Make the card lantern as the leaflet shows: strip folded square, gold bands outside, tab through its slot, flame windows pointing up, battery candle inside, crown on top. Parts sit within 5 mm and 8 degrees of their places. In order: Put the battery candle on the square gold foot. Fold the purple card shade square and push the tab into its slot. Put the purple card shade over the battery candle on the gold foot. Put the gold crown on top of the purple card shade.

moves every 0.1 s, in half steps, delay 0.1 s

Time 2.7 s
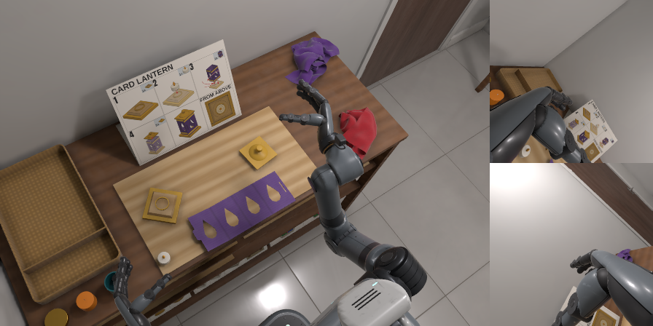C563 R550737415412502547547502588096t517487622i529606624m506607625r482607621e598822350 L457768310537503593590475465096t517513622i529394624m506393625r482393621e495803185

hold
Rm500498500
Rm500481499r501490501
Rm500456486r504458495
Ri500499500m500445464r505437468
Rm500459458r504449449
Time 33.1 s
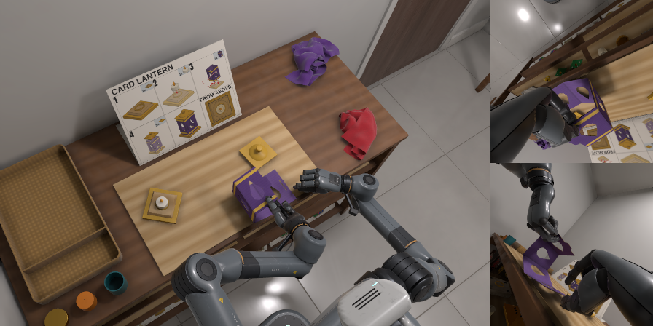C563 R571836399419559507441419503007t517529624i525561625m506544575r487540567e662817322 L540815376442501581473405483000t517462623i524450625m506449624r486457557e491753304

R507498504500492500500 L496546495486500520500
Rt500501500 L498544496487500518500
L497534498490500513500
L498522499495500509500
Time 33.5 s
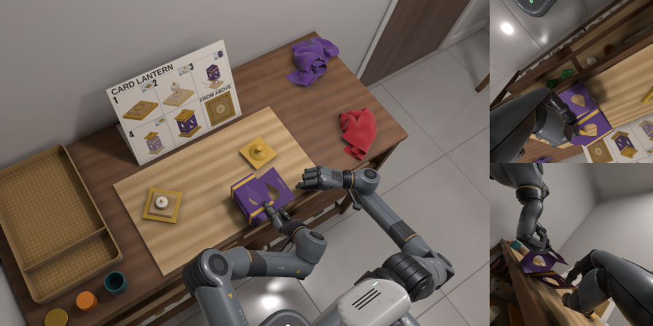C563 R572836400419559504441419501005t516531623i525561625m506544575r487540567e662816325 L539824376442501581486401491000t516462623i524450625m506448624r486457557e497756307

hold
L500504500
hold
hold
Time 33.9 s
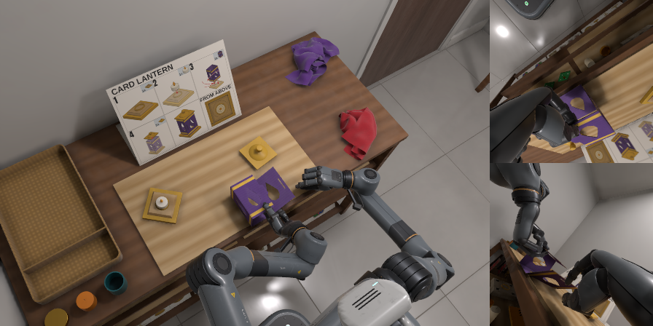C563 R572836400419559504441419501005t516531623i525561625m506544575r487540567e662816325 L539826376442501581488401492000t516462623i524451625m506447624r486457557e498756307

R495504497
R488506493 L502500501499500497500
R479502488e492510491 L502498501500500496500
R473496482 L502498501502500497500
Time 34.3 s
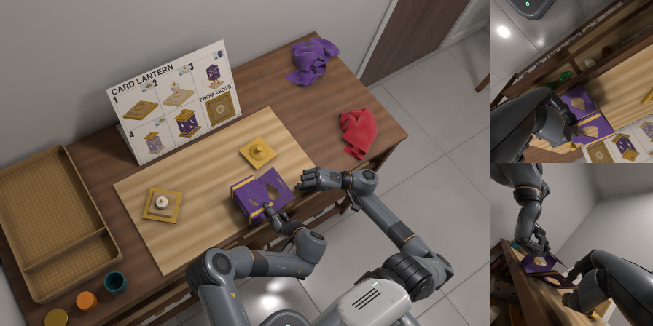C563 R570837398419559504441419501005t516531623i525561625m506544575r487540567e661818324 L539826376442502581487401493000t516462623i524451625m506447624r486457557e497756307

R466484478 L502498501502500497500
R465476477500502500500 L503500502502500497500
R461470475 L502500504
R460470473500500500500 L501498503502500497500
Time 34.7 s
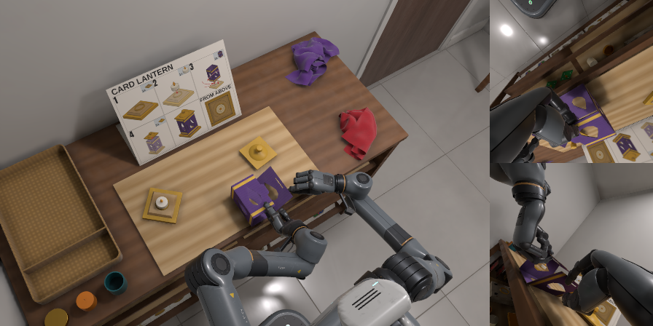C563 R562832393419559504441419501005t516531623i525561625m506544575r487540567e661818322 L540825377442502581485402491000t516462623i524451625m506447624r486457557e497757307

R460474473 L502498501
R463482476 L502498501502500497500
R468490479 L502500501
R477494484
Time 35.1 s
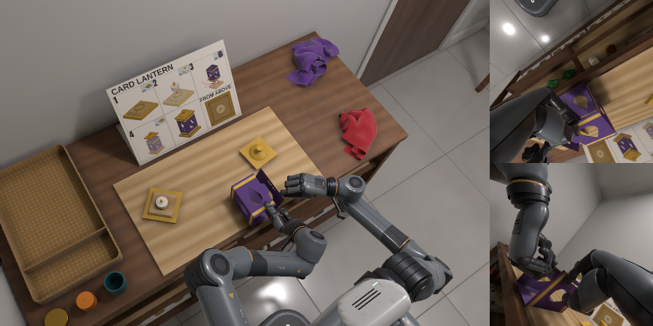C563 R554828388419559504441419501005t516531623i525561625m506544575r487540567e661818322 L540825377442502581483402490000t516462623i524451625m506447624r486457557e497757307

R484496491
R491498495
R495500497 L500502500499500502500
Ri500501501 L500502500498500503500
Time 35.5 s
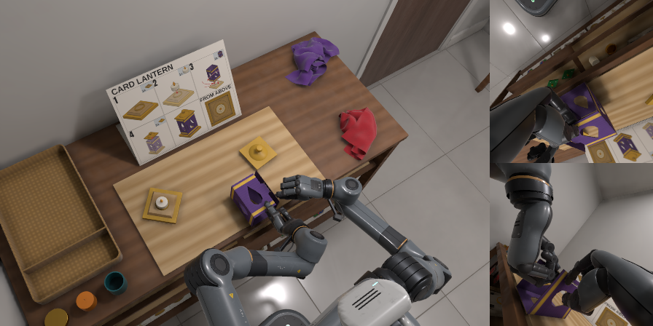C563 R552827387419559504441419501005t516531623i525561625m506544575r487540567e660819322 L540825377442502581483402491000t516462623i524451625m506447624r486457557e497757307

R498500499 L500502500498500503500
R498500499 L500502500496500502500e510492503
R497500498 L498502499496500502500e510490503
R497500498 L498502499498500503500e503496502
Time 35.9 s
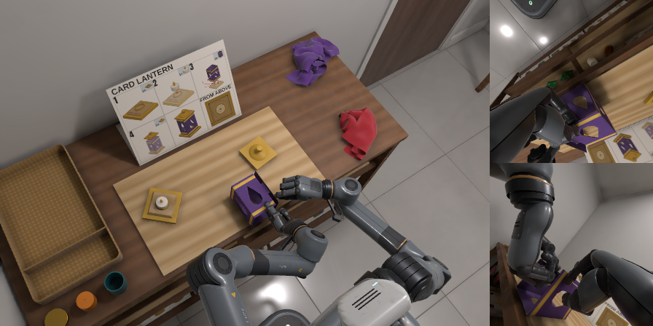C563 R552828387419559504441419501005t516531623i525561625m506544575r487540567e660819322 L540825377442502581486401493000t516462623i524451625m506447624r486457557e498755307

R497500498i500501500 L500504500498500503500
R498500496
hold
Ri500502500
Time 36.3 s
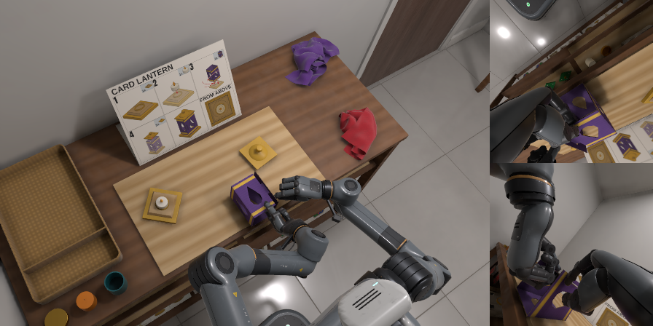C563 R551827386419559505441419501005t516531623i525560624m506544575r487540567e660819322 L540825377442502581488401494000t516462623i524451624m506448624r486457557e499755308

Ri500503500
hold
R497500498
R491500495i500503501 L500502500498500499500
R486500492 L499502502498500496500
hold
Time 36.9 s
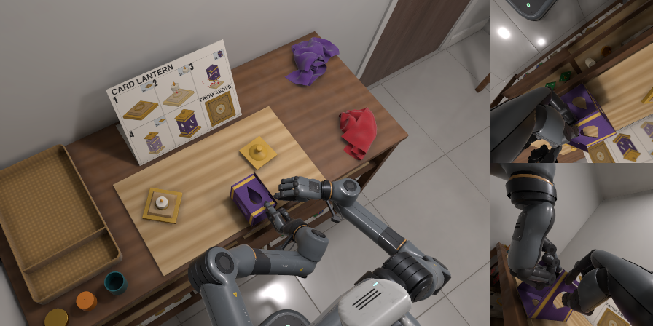C563 R550828386419559505441419501005t516531623i525561625m506544575r487540567e660819322 L540825377442503581487401494000t516462623i524451624m506448624r486457557e498755307

R497500498 L500502500
R503500502
R513496510500498500500i500504501
R523492520i500503501
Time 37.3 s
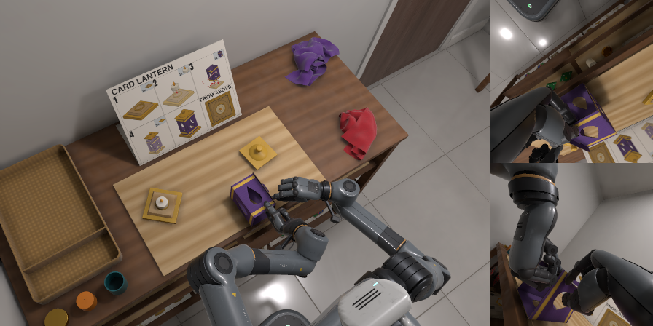C563 R551827386419558504442419501006t516531623i525563625m506544575r487540567e660819322 L540825377442504581486401495000t516462623i524451624m506448624r486457557e498755307

R530492524500498500500i500499500e506496510 Lt506474489i499514494
R528494523497498501500e504498509
R519496515i500498499
R508496509
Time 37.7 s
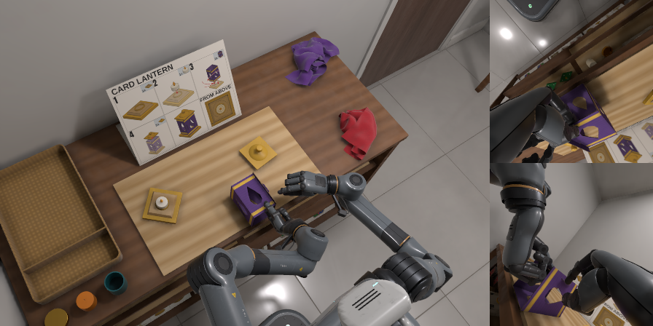C563 R556826390419558502442419501006t516531623i525562625m506544575r487540567e661818324 L540825377442504581486401495000t516462624i524451624m506448624r486457557e498756307

R502500504i500499500
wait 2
Lt505479492i499510496m500506497
Lt502493498i500503499m500502499
Lt500501500i500499500m500499500
Lt500501500
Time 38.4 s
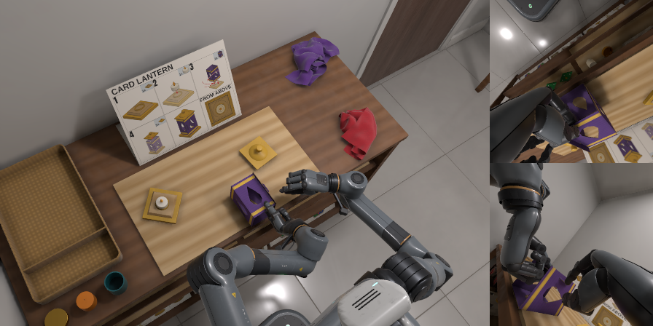C563 R557826391419558502442419501005t516531623i525561625m506544575r487540567e661818324 L540826377442504581486401495000t516464624i524451624m506447624r486457557e498756307

Lt500501500i500498501m500498500
Lt500501500i501494502m500497500
Lt501504499i501491501m500494500r500501501
Lt501510499i502483500m500489501r500501505
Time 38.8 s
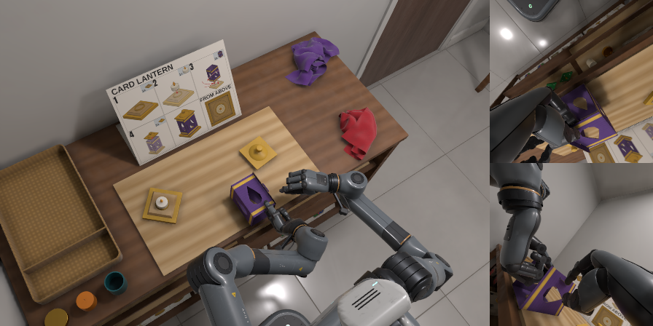C563 R557826391419558502442419501005t516531623i525561625m506544575r487540567e661818324 L540826377442504581486401495005t516467624i524447626m506444624r486457557e498756307

hold
Lt500504500i501491499m500493500r500501505
Lt500499500i500497500r500501505
Lm500499500r500501504
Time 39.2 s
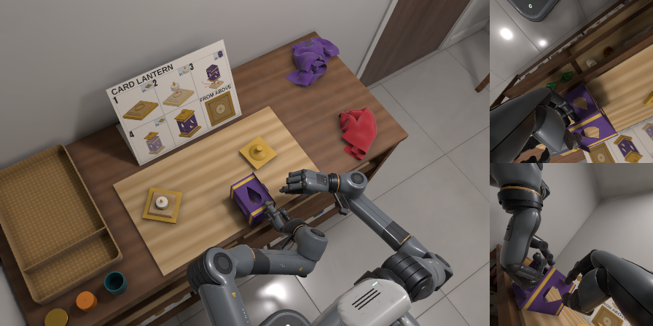C563 R557826391419558502442419501005t516531623i525561625m506544575r487540567e661818324 L540826377442504581486401495023t517474623i525434624m506434624r487459563e498756307

Rt500497500i500503500 L501500498r500501503
R499498502497502501500t500492500i501509500 L505500491
R499496506493506500500t500486500i501514500 L512498484
R498494512488512500500t500487500i501513500 L519496471501500498500
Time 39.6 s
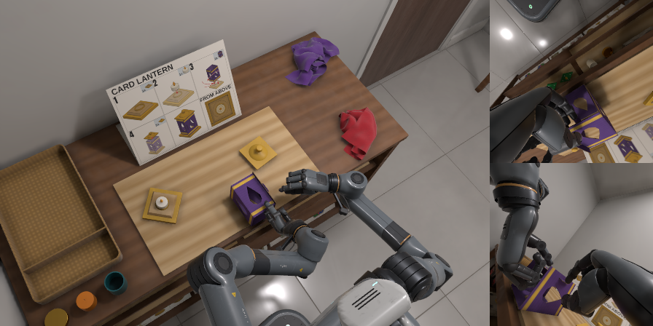C563 R557825392419558503442419504017t516524623i526569625m506544575r487540567e661818324 L541826375442504581486401495022t517473623i525434625m506434625r487460566e498756307

R497494517483518502500 L524492463499498497500t500503500i500497500m500497500
R497492521477522503500 L522476466498494492500t500508500i501492500m500491500
R496490523475524504500 L517458478496490486500t500514500i501487500m500486500
R495490525473524503500 L503444495493484480500t500517500i502484500m500483500
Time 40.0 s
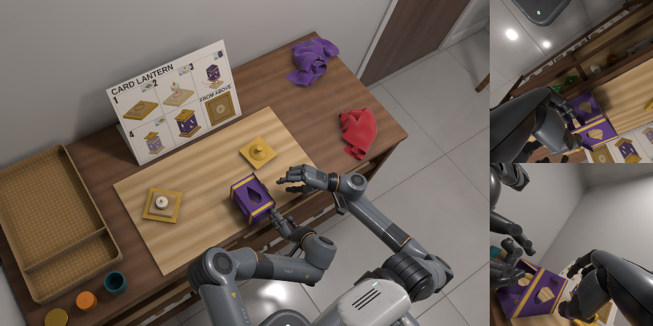C563 R556823396418557506446420526029t516516623i526577625m506544575r487540567e662818322 L546821369439509579480402495038t517480623i526426625m506426625r487460566e497755307

R493490524474524501500 L492438509491480476500t500518500i502483500m500483500
R495490525474526501500 L487442518490478473500t500518500i502482500m500483500
R495490525475526504500 L487452523491478472500t500518500i502483500m500483500
R495492525475526504500 L487466523491478472500t500516498i501488499m500484500
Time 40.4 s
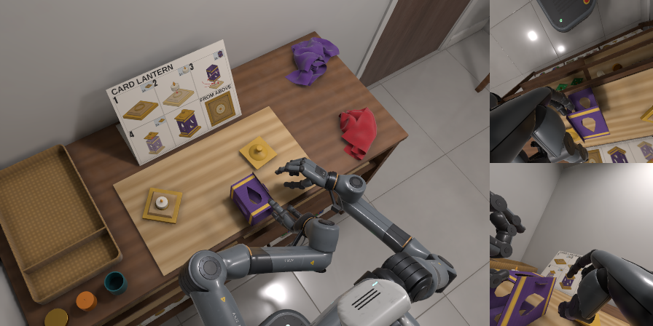C563 R555821402419557509454427550029t516515623i526577625m506544575r487540567e663816323 L543810371432527568462408498084t516503624i528402625m506403625r487460566e492753304

R495492525474526501500 L485478522489478471500i501492498
R497494526474526501500 L485486522489478471500
R495492525475526504500 L485488522491478472500
R495494525475524504500 L485492522491478472500
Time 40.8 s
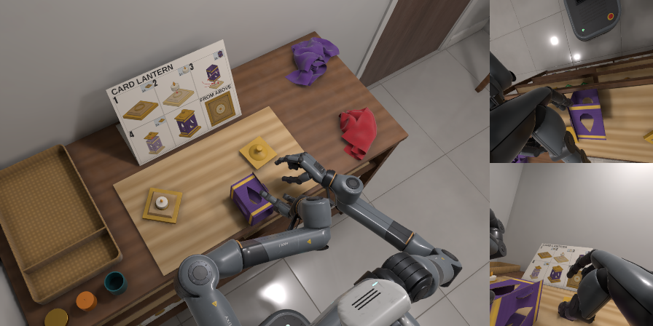C563 R554820407419558513467438571029t516515623i526577625m506544575r487540567e666811327 L540807375430547553443418496096t516513622i529398625m506393625r487460566e489755302

R494492527474524501500 L484492521491478472500
R494494527474526501500 L484494521491478472500
R495496525474526501500 L483494522489478471500
R495498525474526501500e506452550 L483494522490478469500e493508496
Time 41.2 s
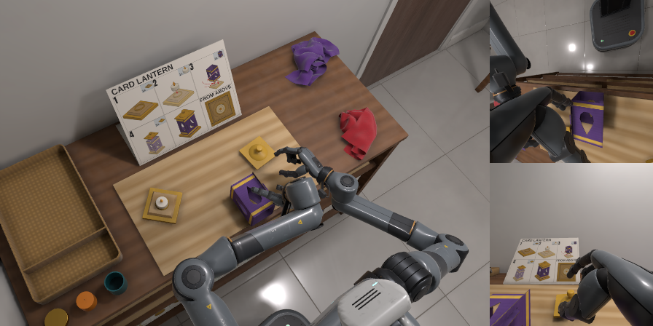C563 R553819413421559516483453587029t516515623i526577625m506544575r487540567e669802337 L537806379434565538427432491096t516513622i529397625m506393625r487460566e487758301

R495496525476526502500e499454550 L484496521492478470500
R495496525476526502500 L484498521491478472500
R495498525473524503500 L484500521491480472500
R494498527473524503500 L484502521491480472500
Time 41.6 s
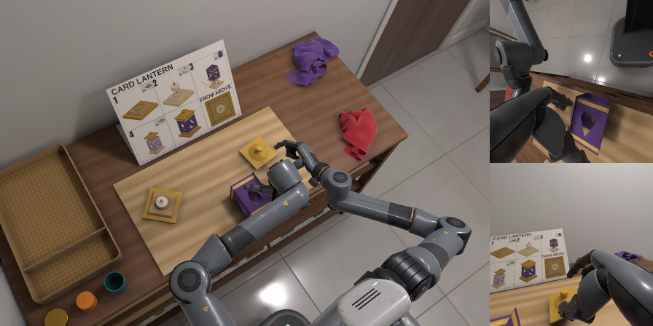C563 R551818419423561519501471596029t516515623i526577625m506544575r487540567e668794347 L533806383446581523416449482096t516513622i529397625m506393625r487460566e486761301

R494498527474526501500 L482506520489478471500
R495498525474526501500 L481508521489478471500
R495500525474524501500 L481510521491478472500
R495500525474524501500 L482512520491478472500
